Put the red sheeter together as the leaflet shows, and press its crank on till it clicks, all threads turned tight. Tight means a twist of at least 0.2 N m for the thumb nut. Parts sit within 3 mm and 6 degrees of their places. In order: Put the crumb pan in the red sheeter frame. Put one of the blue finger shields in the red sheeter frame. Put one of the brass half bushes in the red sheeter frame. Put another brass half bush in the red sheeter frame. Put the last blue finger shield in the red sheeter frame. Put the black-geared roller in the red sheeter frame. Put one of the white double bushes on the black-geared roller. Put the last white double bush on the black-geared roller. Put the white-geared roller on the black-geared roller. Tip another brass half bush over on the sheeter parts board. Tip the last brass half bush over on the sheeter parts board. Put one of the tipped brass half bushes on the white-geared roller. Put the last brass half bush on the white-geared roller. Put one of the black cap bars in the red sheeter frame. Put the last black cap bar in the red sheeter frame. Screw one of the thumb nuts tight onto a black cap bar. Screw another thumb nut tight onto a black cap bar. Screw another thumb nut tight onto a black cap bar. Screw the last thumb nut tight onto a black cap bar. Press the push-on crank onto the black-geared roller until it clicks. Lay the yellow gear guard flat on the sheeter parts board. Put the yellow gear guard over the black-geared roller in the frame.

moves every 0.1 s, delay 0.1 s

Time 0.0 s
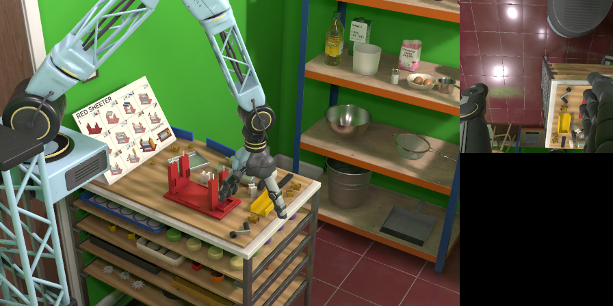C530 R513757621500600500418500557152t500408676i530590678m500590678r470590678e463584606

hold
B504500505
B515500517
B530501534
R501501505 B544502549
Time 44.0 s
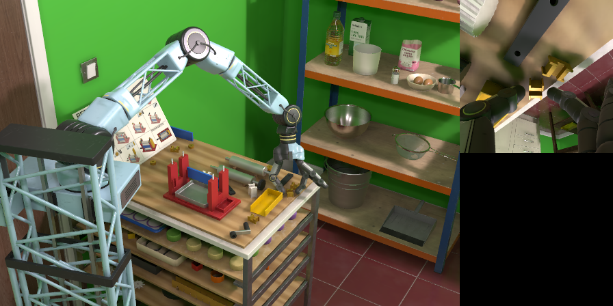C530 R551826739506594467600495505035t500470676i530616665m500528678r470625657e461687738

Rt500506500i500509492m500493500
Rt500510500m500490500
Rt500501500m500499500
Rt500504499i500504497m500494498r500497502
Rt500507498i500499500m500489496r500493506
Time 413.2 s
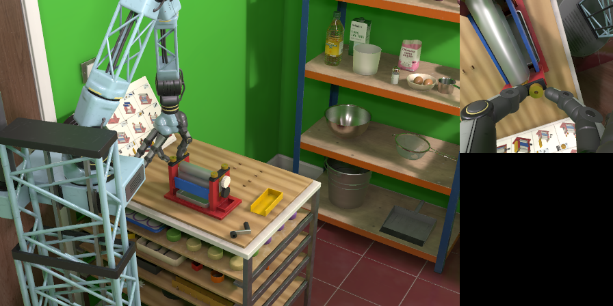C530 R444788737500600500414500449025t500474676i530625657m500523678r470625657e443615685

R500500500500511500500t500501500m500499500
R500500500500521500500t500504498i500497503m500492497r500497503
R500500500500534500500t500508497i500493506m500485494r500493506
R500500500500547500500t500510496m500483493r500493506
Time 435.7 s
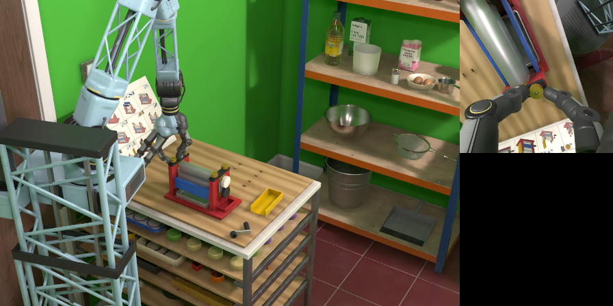C530 R444789737500600500411500454021t500477677i530625657m500521679r470625657e441615688

R500500501500540500500t500522490i500493506m500469484r500493506
R500500501500551500500t500524489i500493506m500467483r500493506
R500499501500557499500t500524490i500492506m500466483r500492506
R500499501500559499500t500524489i500492506m500465482r500492506
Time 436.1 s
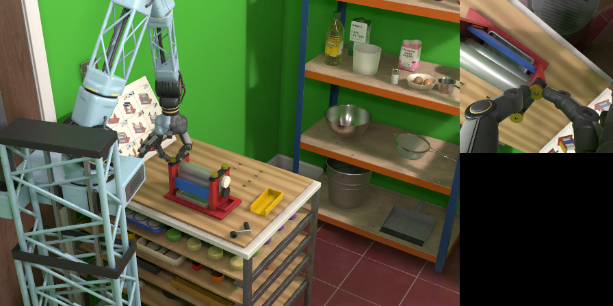C530 R444789737500600500401500513016t500479675i530618663m500519677r470618663e436614691

R500499501500559500500i500492506m500464482r500492506
R500499501500559500500i500492505r500492505
R500499501500559500500i500492505m500465482r500492505
R500499501500559499500i500492505r500492505
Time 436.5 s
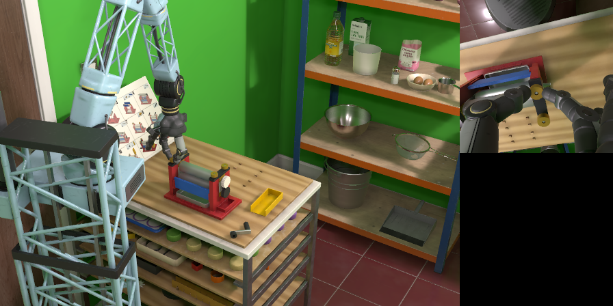C530 R444789737500600500442500582016t500479675i530608670m500519677r470608670e428613695

R501499501500559500500t500524490i500492505r500492505
R501499501500558500500
R501499501500558500500e479500513
R501499501500559499500
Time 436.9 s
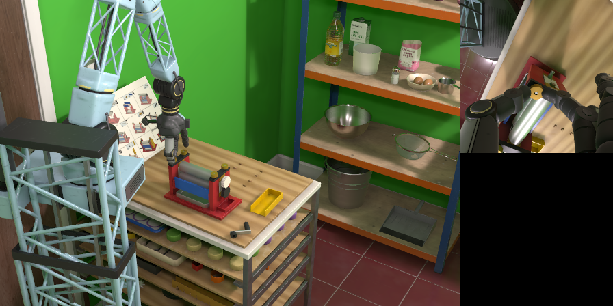C530 R444789737500600500521500598016t500479675i530600675m500519677r470600675e421613700

R501499500500559500500t500523490i500500499m500466483
R501500500500559500500
R501500500500559500500t500522490i500499500m500468484r500500499
R500499500499559499500i500496502
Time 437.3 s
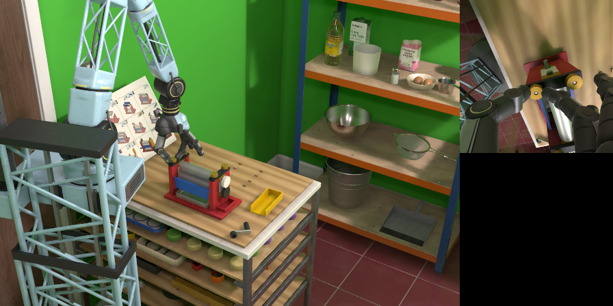C530 R444789737499600500586500550016t500479675i530599674m500518677r470599675e413613705

R500499500500558500500r500499500
R500499499500558500500r500496501
R500499499500559500500
R500500500499559500500
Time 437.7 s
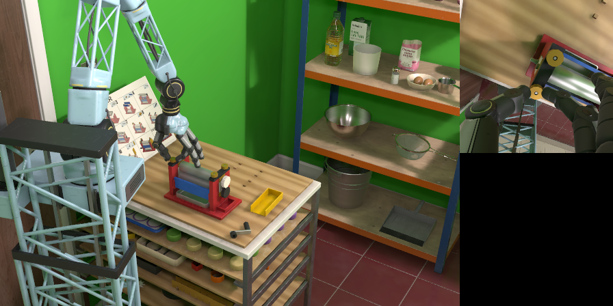C530 R444789737499600500596501471016t500479675i530595676m500519677r470596675e406615709

R500499500499558500500
R500499499500557499500
R499500499500555499500
R499501499500554500500t500521492i500499500m500469485
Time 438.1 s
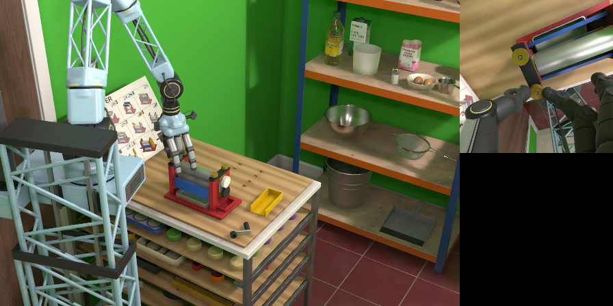C530 R444789737500600501545501411016t500479675i530595677m500519677r470594676e397617715

R499501500499543500500t500522490m500467483
R498502500499523500500m500466483
Rt500517493m500468484
Rt500509497i500502499m500477490r500502500
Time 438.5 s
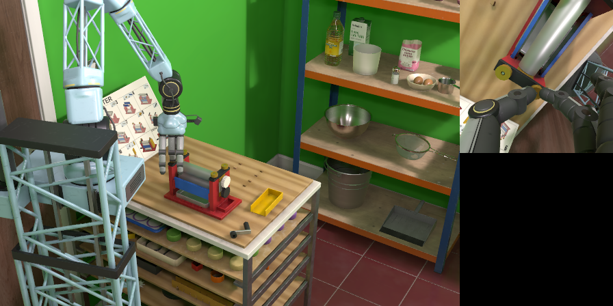C530 R445788736501600501498501400004t500487672i530594677m500514675r470594676e389619718

hold
R496505501500502501500t500511496m500476489
R495505501500516501500
R495506501500528501500t500509496m500477490r500499500
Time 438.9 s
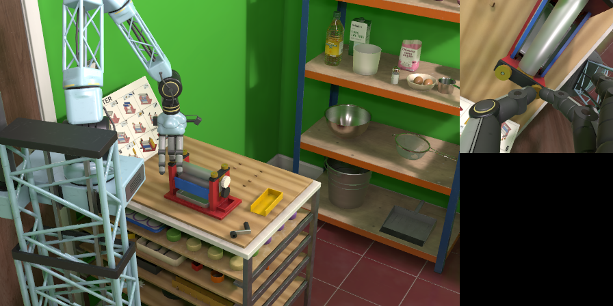C530 R445788736501600501495501400003t500488672i530595676m500514675r470596676e388619718

R496506502499523501500i500499500m500479491r500498500
R497506502500511501500t500507497m500481492
Rm500482493
R498506502500500500500
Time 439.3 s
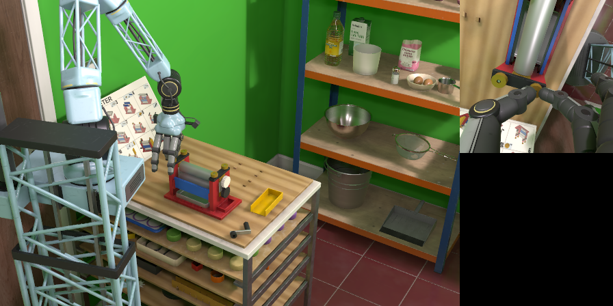C530 R445788736500600500469500405003t500487672i530594676m500514675r470594676e385621720

Rt500507497
hold
Rt500505498i500503499m500485494r500503499
Rt500496501i500515493m500496499r500512494
Rt500487503i500519490m500509502r500522488
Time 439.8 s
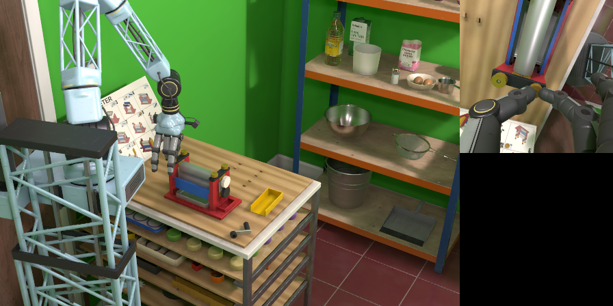C530 R445788736501600500469500405003t500487672i530595676m500514675r470595676e384621720

Rt500484503i500521487m500513503r500521487
Rt500481504i500516489m500516504r500516489
Rt500479506i500512490r500511491
Rt500481505m500503501
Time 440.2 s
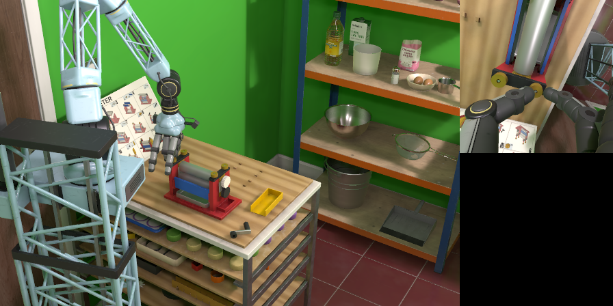C530 R444788736500600500469501405020t500481673i530618663m500524677r470617663e385621720

R500501500t500495501i500504496
Rt500502500
Rt500505499
hold
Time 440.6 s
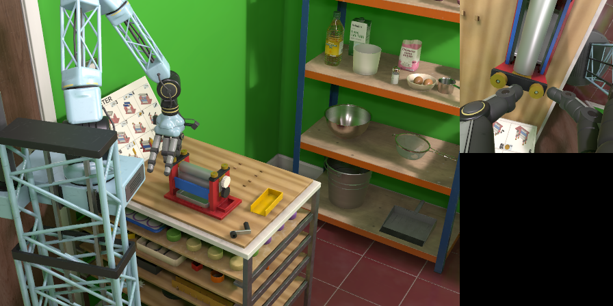C530 R444789737500600500469500405038t500466677i530621661m500528678r470624657e385622721

hold
R503492496500497500500t500500499m500502500e496497496
R508485492499492500500t500496500m500505500e496493489
R516478484498483500500t500492500m500508500e503488482
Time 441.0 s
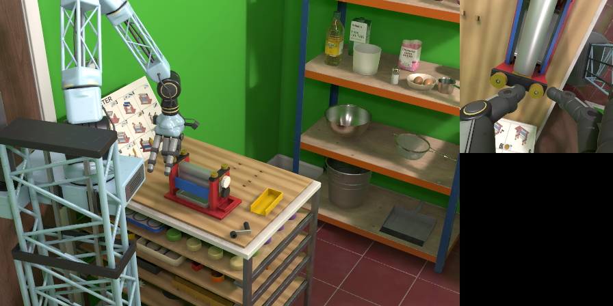C530 R445788736500600500470500405034t500470676i530621660m500528678r470624657e385621721

R526476475496475500500t500489500m500510500e513486479
R535476467495467501500t500488500m500511500e521485478
R540478461494461502500t500488500m500512500
R542481458493458502500t500488500m500512500
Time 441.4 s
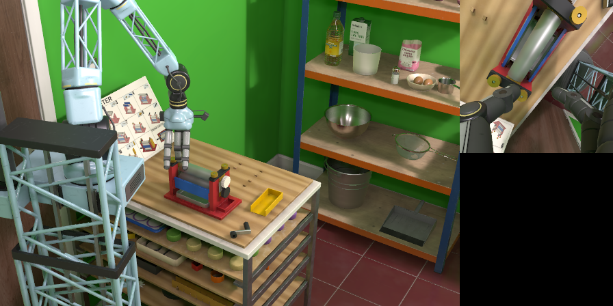C530 R454779727500600496502496400054t500460676i530621660m500538678r470624657e389616712

R543484458493459502500t500487500m500512500
R541490460493460503500m500509500
R539496462493462504500
R535505467494466504500e530506505
